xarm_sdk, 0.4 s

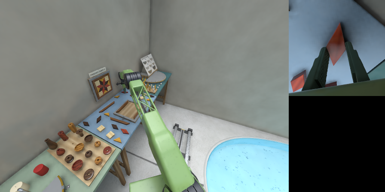R 1139 202 11, 0 0 -100, 99 16 0, 34. Base. Head -12 36. Camera 26 176 721, 79 -17 -58, -21 -98 0
arm.set_servo_cartesian([1139.5, 202.2, 11.3, 179.8, 0.1, 99.2])
arm.set_gripper_position(277)
base.move(0.0, 0.0, 0.0)
head.move(-12.2, 35.6)

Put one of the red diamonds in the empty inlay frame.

arm.set_servo_cartesian([1139.5, 202.1, 19.2, 179.8, 0.1, 99.2])
arm.set_gripper_position(208)
base.move(0.1, 0.0, 0.0)
head.move(-12.0, 35.6)
